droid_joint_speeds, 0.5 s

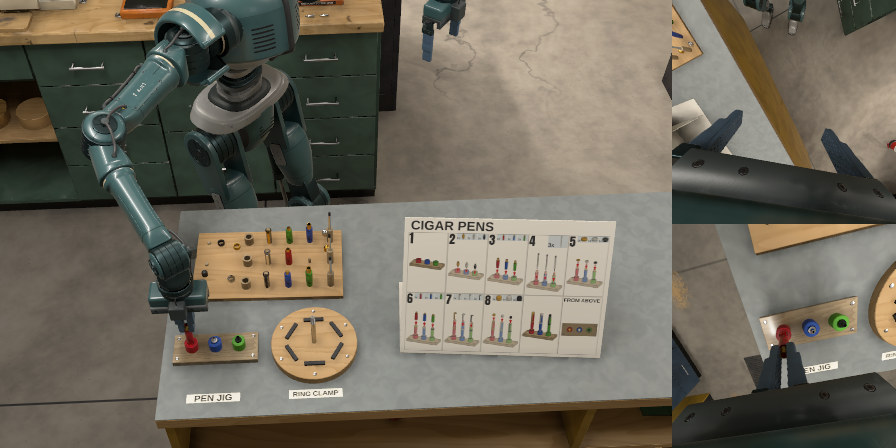R joints 89 83 -108 66 -82 72 -147, 371 -647 98, 0 0 -100, 78 62 0, 9. L joints 120 32 -101 87 -65 97 -126, 480 149 374, 0 0 -100, 0 100 0, 110. Torso joints 489. Base. Camera 1190 -1234 1441, -40 54 -74, 81 58 -1

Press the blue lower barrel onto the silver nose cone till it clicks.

[-0.01, 0.00, 0.00, 0.00, 0.00, 0.00, 0.00, 0.80, 0.00, 0.00, 0.00, 0.00, 0.00, 0.00, 0.00, 0.00, 0.001, 0.000, 0.000, 0.000]
